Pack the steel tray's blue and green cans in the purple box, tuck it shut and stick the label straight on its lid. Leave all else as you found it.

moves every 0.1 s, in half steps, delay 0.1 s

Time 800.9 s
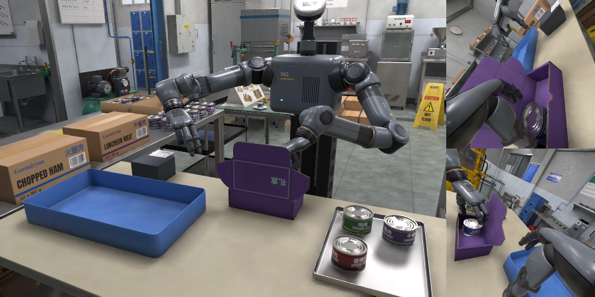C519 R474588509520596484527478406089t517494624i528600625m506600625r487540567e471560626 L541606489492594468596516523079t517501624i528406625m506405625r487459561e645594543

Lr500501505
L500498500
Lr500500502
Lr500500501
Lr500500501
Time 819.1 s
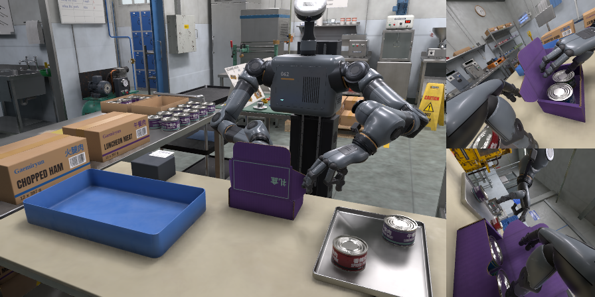C519 R529607492475569432540444428086t513497624i528599625m506600625r487540567e497599623 L566601466475597506591522536090t517507623i528400625m506400625r487460567e657578537

Rt506495500 L507502540
R492516496t507494499 L495498542500502500500
R493516498t508494499 L485496543
Rt509493499m500501500 L475494538
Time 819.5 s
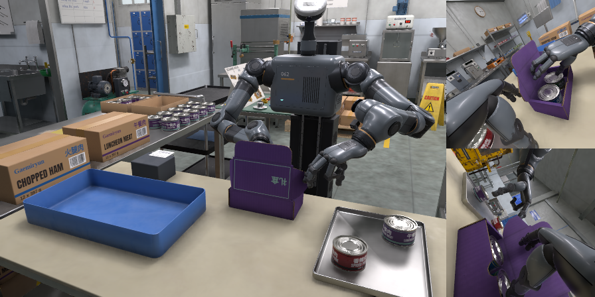C519 R529607492475569432541444428086t512497624i528599625m506599624r487540567e497599623 L567601474475597505591522536090t517507623i528400625m506400625r487460567e662580540

Rt510492499 L468496532
Rt511492499 L466498524
Rt511491498m500501500 L468500517
Rt511491498 L478500518i500498499
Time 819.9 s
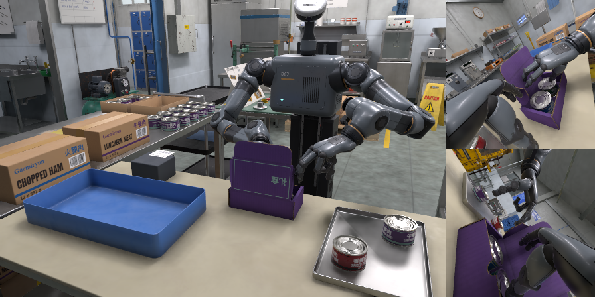C519 R529607492475569432541444428086t514497624i528599625m506600625r487540567e497599623 L561600482475597506591522536089t517507623i528402625m506400625r487460567e662581540

Rt511490498 L492502526i500497499
Rt511490498 L509502541
R498514501t511489497 L524500547499500503500i500497500
R508484518t511488497 L530492526490496514500i500499500
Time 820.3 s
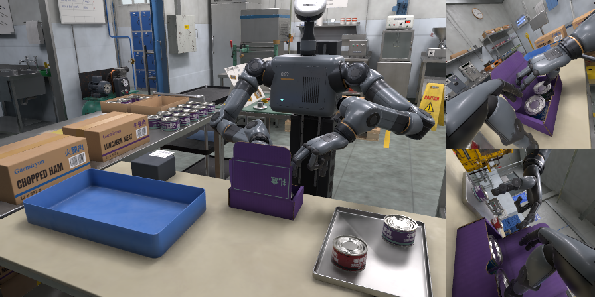C519 R529606492475569432541444428087t515497624i528599625m506600625r487540567e497599623 L560600488475597506591522536090t517507623i528400624m506400625r487460567e665581542

R516448541496502495500 L527482499482492527500i500501500
R497432554493502492500t505493498e466492537 L527476485475492534500m500500499
R470438561493502485500t494504501 L527474485473492534500i500501500
R438458561491502480500t492507502 L524478484475490534500
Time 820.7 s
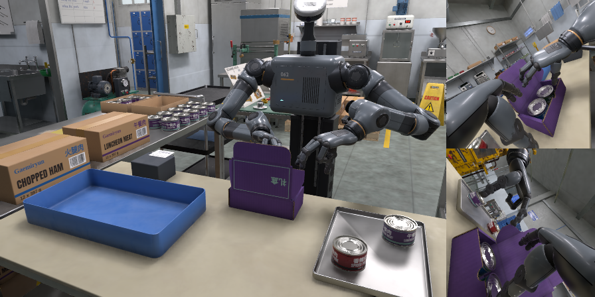C519 R530598499476569431539442428096t526485622i528600625m506600625r487540567e492598627 L565596489459591493584541536090t517507623i528400624m506400625r487460567e675585552

R418474557490502476500t492507502 L521480480475490534500
R408484554488502477500 L516484478473490534500
R408484552487502475500 L510486473475490534500
R407482537486502471500 L499484458487488532500
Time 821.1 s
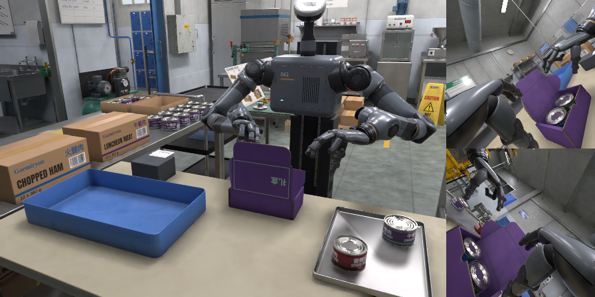C519 R514591511486567427527431433091t517493624i528600625m506600625r487540567e485598644 L569591485439575473568567531090t517507623i528400624m506400624r487460567e679593563

R407480512485502469500 L486480439499488530500
R422484467485504467500 L467484427504490526500
R441486429484504465500 L456490426508490523500
R466488410485502469500 L450496439507490521500
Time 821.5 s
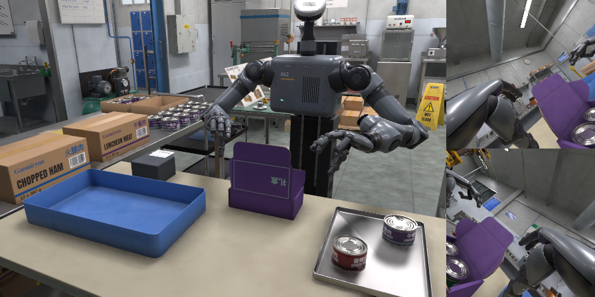C519 R496586513500560420509420440090t517493624i528600625m506600625r487540567e485599651 L566586473427558465549581532090t517507623i528400625m506400624r487460567e671598561

R488492413487502475500 L448500458505492515500
R516500436493502485500 L449502487503494508500
R537506458496502495500 L454506509
R533504479 L469506515
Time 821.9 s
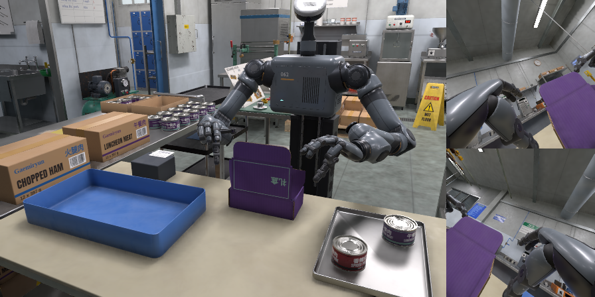C519 R493585496510552415493416447090t517493624i528600625m506600625r487540567e493602635 L555586464423551463538584538090t517507623i528400625m506400624r487460567e657602556

R518502492 L485504507500500500500
hold
R502502499
hold
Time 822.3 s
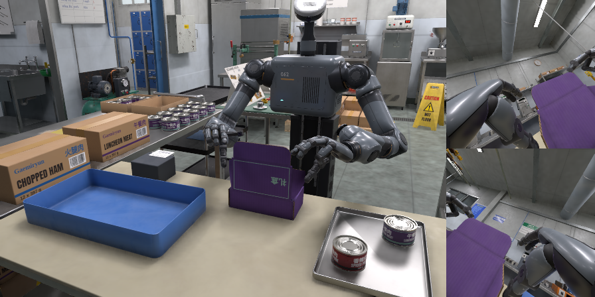C519 R497586493509552415492415448090t517493624i528600625m506600625r487540567e498604631 L551586465423551463537584539090t517507623i528400625m506400624r487460567e653605557

L499500503
hold
hold
R508500499498506488500 L494500506507494508500
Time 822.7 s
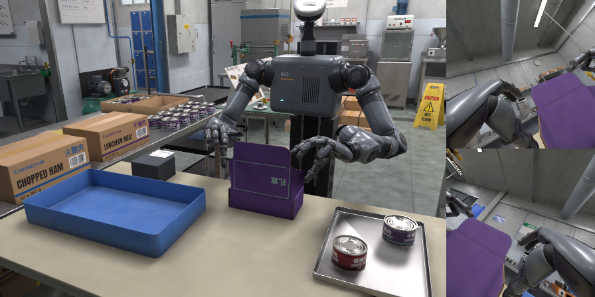C519 R497586493509552415492415448090t517493624i528600625m506600625r487540567e498604631 L551586465423551463537584539090t517507623i528400625m506400624r487460567e653605557

R519500500499512477500 L488502515513490515500
R522502501502512480500 L485502518516488511500
R522500501504508488500 L487500517515490506500
R520500497508502497500t501500500 L484500516508496497500
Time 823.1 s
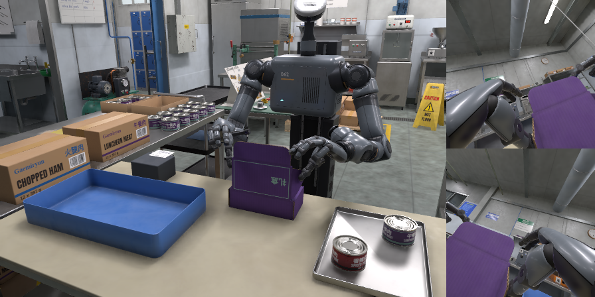C519 R501586493510551415479417448090t516493624i528600625m506600625r487540567e508609630 L548587468421549462528583549090t516507623i528400625m506400624r487460567e643612565

R520500496509496508500 L484500514501504489500
R519498494508494512500 L484500514497506484500
R517498494508494510500 L487498511496506487500
R512500498504496507500t502501500 L490498508497504492500
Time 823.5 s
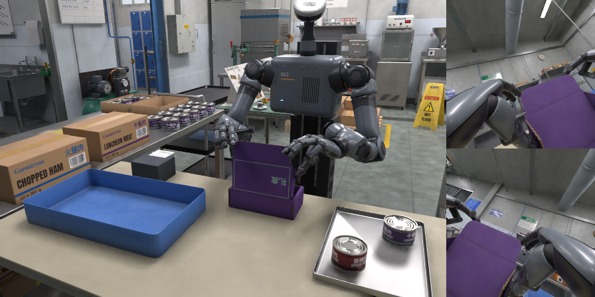C519 R505586491509557418485420442090t516493624i528600625m506600625r487540567e505607629 L545587471425556464537580548090t515507623i528400625m506400624r487460567e639613565

R506500500 L493500504499502496500t502499501
R503500501502498499500 L497500503t503499501
Rt503500500
R500498500500500500500
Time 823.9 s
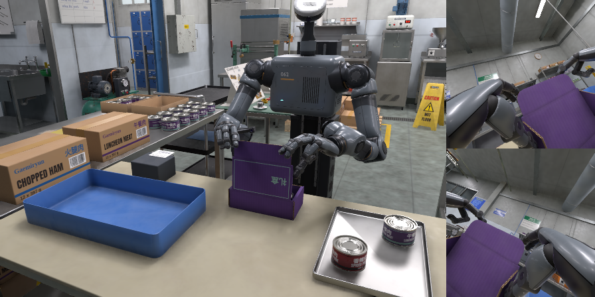C519 R506586491510558419487420441090t516494623i528600625m506600625r487540567e503606629 L544587471426557464539579547090t516506624i528400625m506400624r487460567e639613565

Lt503500500
hold
R503500501498498501500 L499498503498502501500
R510500505496482512500 L497500511488516496500
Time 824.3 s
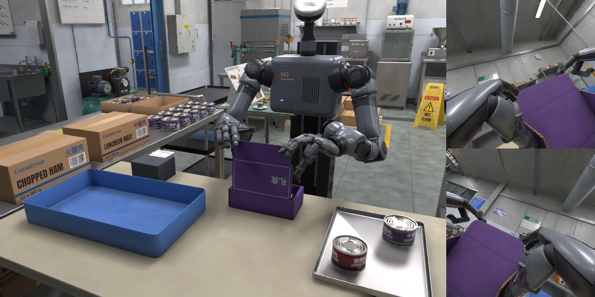C519 R506586491509558419487420441090t517493623i528600625m506600625r487540567e503606629 L544587471426557464539580547090t517506624i528400625m506400624r487460567e639613565

R516502509492466521500 L498502520476532491500e596440439
R515504514490462522500t501501501 L501506521475536494500e589432439
R514508516490464520500 L503508522478534497500e547454463
R515510518491464518500 L504508526480536498500e508484485
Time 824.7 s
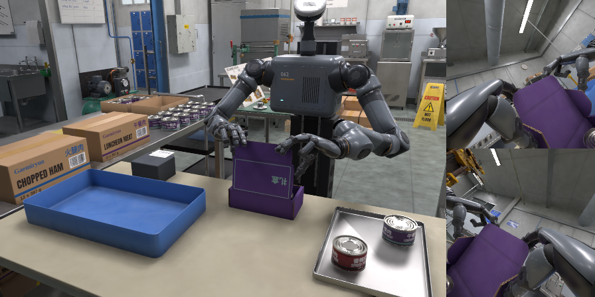C519 R510587494521555419515416448091t518493624i528600625m506600625r487540567e486594632 L544588476421555473551583521090t518507624i528400625m506400624r487460567e655602554

R515512520492462513500 L503508528480536498500
R515514520494462513500 L503512528482536497500
R515516520494462513500e472442484 L505514528484536497500t500499500
R515518520496462514500i500499500e482450478 L506516525486536496500
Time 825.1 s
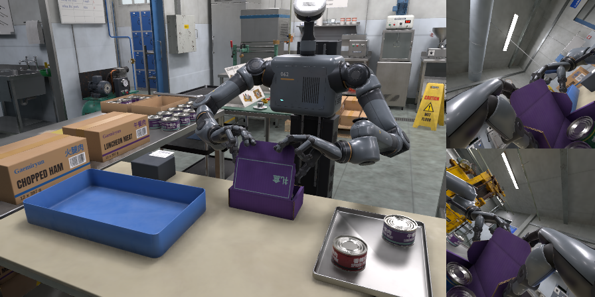C519 R514590499537553424537416460091t517493624i528600625m506600625r487540567e477580631 L545591483417554486555583495091t518507623i528400624m506400624r487460567e652602553

R515518520498462513500 L506518525488534496500
R513520519501464515500 L508518523487532494500
R511520520501464516500t500502500i500499500 L511520520486532490500
R504518518503464522500 L515520512483532487500
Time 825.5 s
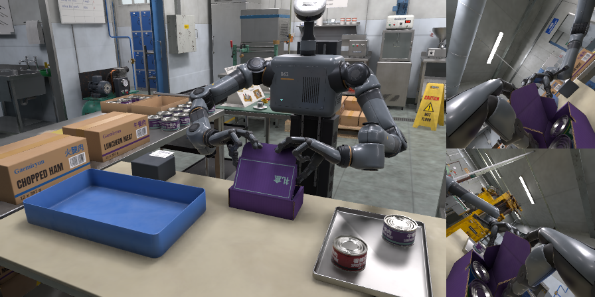C519 R517594503549557433553420471090t517493624i528600625m506600625r487540567e475573627 L546594487418557499555580476091t517507623i528400624m506400624r487460567e649601551

R497516516506466525500 L517518507482532483500
R494512513505474522500 L514512504486524484500
R495506510504486511500t500499500 L507506502492514490500t499500500
hold
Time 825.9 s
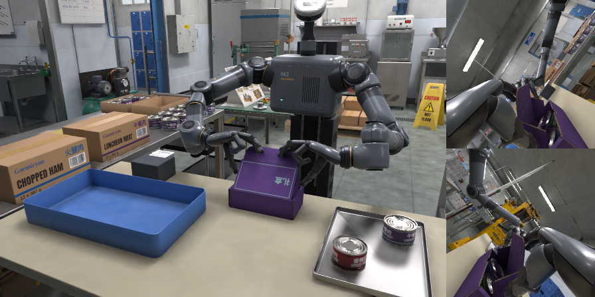C519 R516597506552566446570431483089t517495624i529600624m506600625r487540567e476565619 L550598489425565507557570456090t518506624i529400624m506400624r487460567e646595544

Rt499499500i500498501 L501500502499502498500
hold
Li500501501
hold
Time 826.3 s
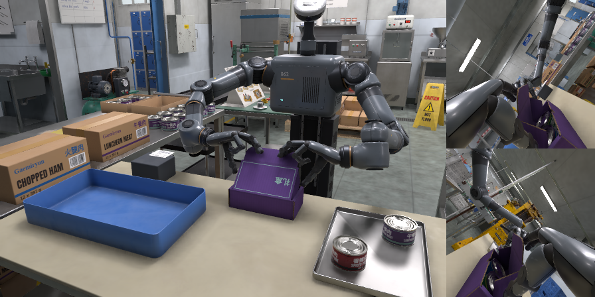C519 R516597507552567447570431483090t517494624i528600625m506600625r487540567e476564619 L550598489426566508557569455090t517506623i528400624m506400624r487460567e646594543

hold
R488486496t500503500i500497500m500496500 L508502516497482486500
R477472489t500509500i499492500m500490500 L517504532497462473500
R484470482507508502500t500511500i499490500m500488500 L522504541496454470500i500502500
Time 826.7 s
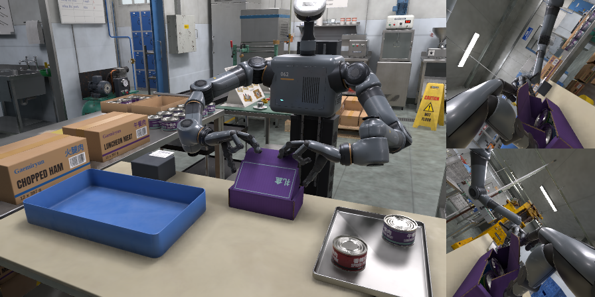C519 R514596506552567447570431482085t517496624i528597625m506598625r487540567e476564618 L551599491430572501565564460090t517506623i528400625m506400624r487460567e649595545

R495482478516518503500t500510499i499490499m500488500 L521504544496456470500
R499494473523528505500t500510499i499490499m500488500 L516506543496456470500
R506498468527532506500t500511500i499489500m500490500 L512510542496456470500
R510500467527534506500t500504500i500498500m500498500 L511516545496458470500
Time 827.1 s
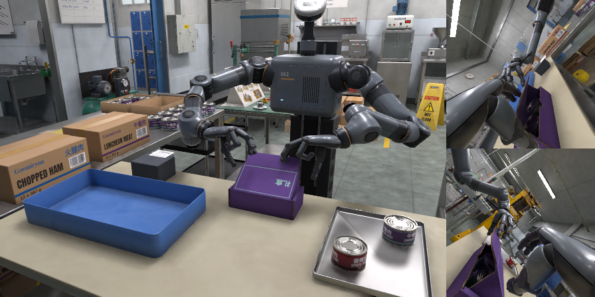C519 R513593500541577450567438460054t517511623i527582624m506581625r487540567e475557617 L556601500455587477589543489090t517506623i528401625m506400624r487460567e671591553

R512502466527534506500t501513499i500494500m500494499r500500498 L509522546496458470500
R512502466529534505500t500502500i500497500m500498500r500500499 L508528544497458472500
R514502466529534505500t500506500i500495500m500495500 L506530538496462474500
R514502466527534506500t500497500i500499500m500500501r500500501 L507536527497476484500
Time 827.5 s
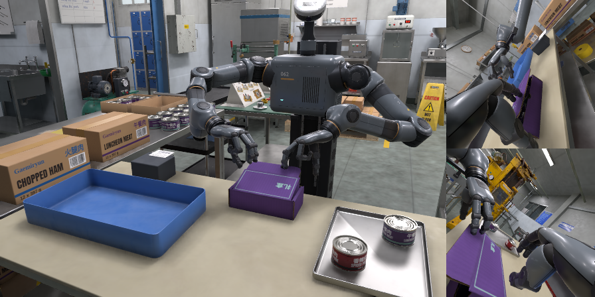C519 R515594493526588460556452432042t517518623i526577625m506577624r487540566e477547612 L559607508482592466596524516090t517506623i528400625m506400624r487460567e670595557

R512506466525532506500t500498500i500501500m500501500 L508538516
R508520479516520503500i500501500 L507528508
R504536492 L504510501499500498500
R498546501
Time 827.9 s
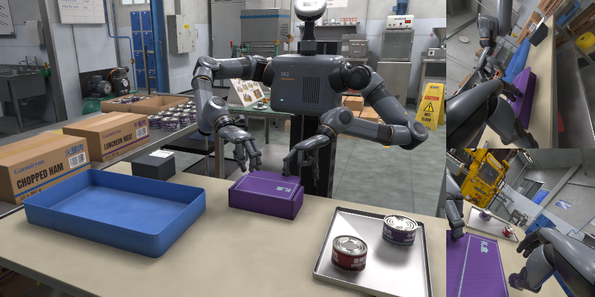C519 R517599488519593468545463419045t517516623i526577625m506578624r487540567e482541606 L560612510486593465595522520090t517506623i529400625m506400624r487460567e671597560

R496544501 L496500501
R498534501
R502524499
R503522501
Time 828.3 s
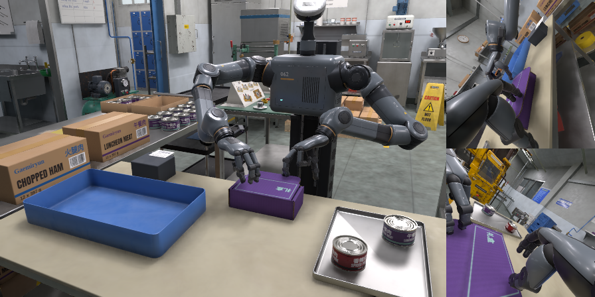C519 R517606488519593468545462419045t517516623i526577625m506578624r487540567e482546606 L560612510486593465596522520090t517506623i528401625m506400624r487460567e670597560

R501522502 L500502500
R498514501 L499512503506500498500
L501524502509500497500i500499500
R501510497 L501530497513500496500
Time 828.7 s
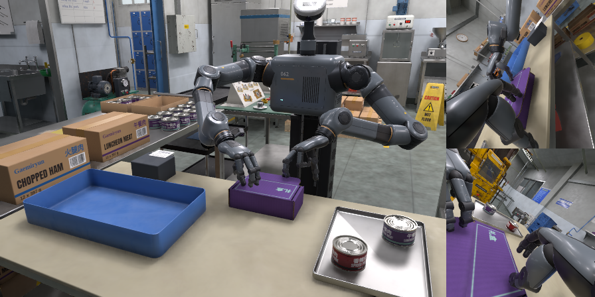C519 R517608489519593467545462419043t517518623i526577625m506578624r487540567e482548606 L560614511487594467596521520090t517506623i528401625m506400624r487460567e670597560

Rt499497501 L499532496515500493500
L495532491516500492500m500500501
R499510498500500500500t500497501 L494534487518500490500
R497512497 L494532489514500491500
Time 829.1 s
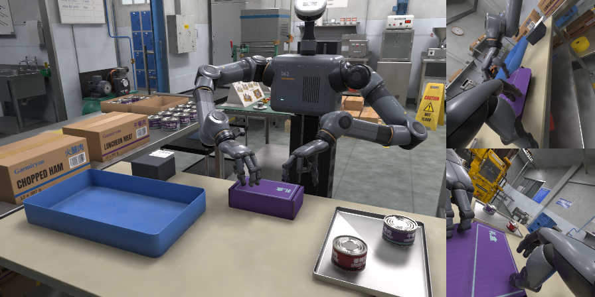C519 R517608489518593467546463419043t516518624i526577625m506578624r487540567e482548606 L560617510489597476596517522090t517507623i528400625m506400623r487460567e668596557

Rt501496500 L496530493509500491500
Rt501495500 L497530492508500491500m500499503
L499528492
Rt501494501
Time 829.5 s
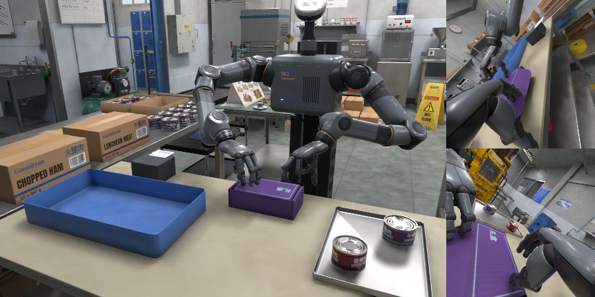C519 R517608489518593467546463419043t516518623i526577625m506578624r487540567e482548606 L559617510488597478596517522089t517507623i528400625m506402623r487460567e668596557

Lm500497503
Rt501499501i500497500m500497500 L501526491m500496503
Rt501504500i500495500m500495500 L503512495498498494500
Rt501504500 L504498501489498497500
R499512496t500505500i500495500m500495500 L503484503484498501500m500496501
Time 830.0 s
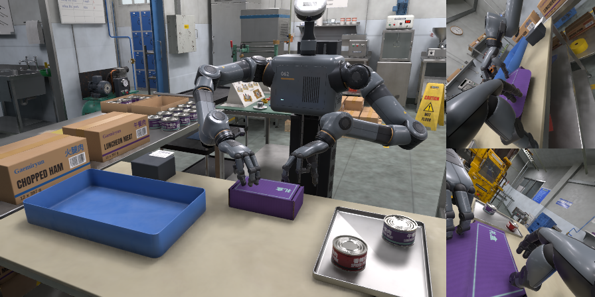C519 R517608489518593467546463419038t517520624i526574625m506574624r487540567e482548606 L560617511488596474596518521089t517507623i528400625m506401626r487460567e669596557

R501504496t500503500i500495500m500495500 L505472503484498501500m500496500
R491480499t500503500i500495500m500495500 L501458497490498501500m500498499
R480452503t500504500i500495500m500495500 L497450491496500501500m500501498
R468436511497502499500t500504500i500495500m500495500 L496444482501506502500m500502498
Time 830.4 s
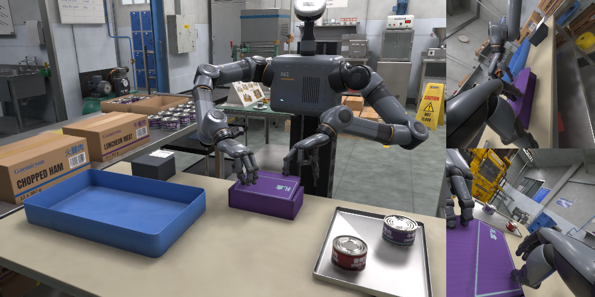C519 R514604489518593468545463419026t517525624i525567625m506568624r487540567e481545607 L560608510486593465595522520091t517507623i528400625m506398626r487460567e670596558

R462434525495504497500t500504500i500495500m500495500 L496442476503510503500m500502499
R455436549487510494500t500504500i500495500m500495500 L497440467506516506500
R458442571482516491500t500504500i500495500m500495500 L498438461508522510500
R481462589478524490500t500504500i500495500m500495500 L494438456508526512500
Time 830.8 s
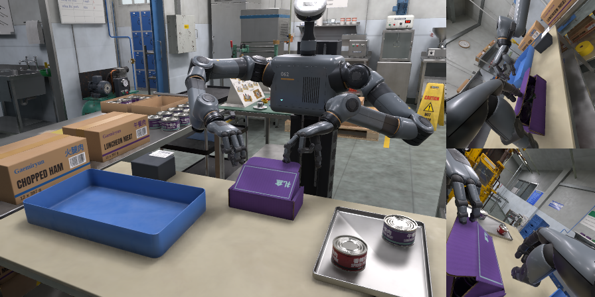C519 R506590498519589459538455419014t517530624i525561625m506561625r487540567e472540621 L559596503478593471596526510090t517507623i528400625m506400625r487460567e670588550

R513482597474530492500t500505500i500495500m500495500 L485442450509528509500
R544504595473532494500t500505500i499495500m500495500 L466454435508534504500e438468441
R565518588473534494500t500505500i499494500m500495500 L445466423503540497500e403466429
R573528581473534494500t500505500i499494500m500495500 L429488418501542491500
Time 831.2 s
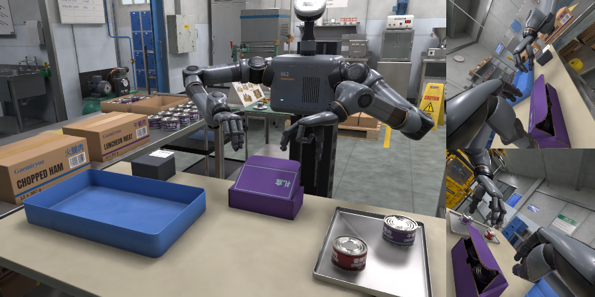C519 R513589518511578439517438423003t517536624i524555625m506555625r487540567e466558645 L552585490470594482595528487090t517507623i528400625m506400625r487460567e658580538

R577528573473534494500t500505500m500496500e524614547 L423508420499538492500
R583524548470536491500t500505500e540616508 L424532430497528492500
R589522519468538487500t500504499i500497499m500498499e562630471 L429550437495518491500
R587522488470536485500t501512496i499493497m500494497r500500498e582626441 L434558442492510490500
